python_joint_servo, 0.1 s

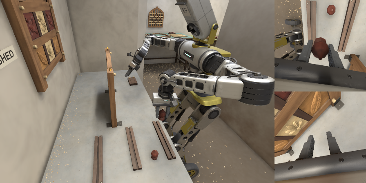R joints 89 60 -97 126 52 -76 -76, 458 -233 219, 53 -8 -85, -47 -86 -21, 32. L joints 115 67 -121 124 94 -79 -45, 356 270 222, 0 0 -100, 99 -17 0, 37. Torso joints 384. Base. Camera 602 776 695, -19 -83 -53, -98 20 3
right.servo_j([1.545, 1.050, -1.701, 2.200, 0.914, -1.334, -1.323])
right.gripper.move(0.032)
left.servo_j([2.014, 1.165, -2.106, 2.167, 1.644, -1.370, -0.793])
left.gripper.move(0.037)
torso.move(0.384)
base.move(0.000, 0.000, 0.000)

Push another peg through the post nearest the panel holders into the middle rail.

right.servo_j([1.547, 1.195, -1.753, 2.127, 1.042, -1.235, -1.473])
left.servo_j([2.010, 1.163, -2.108, 2.167, 1.640, -1.366, -0.791])
left.gripper.move(0.027)
torso.move(0.386)
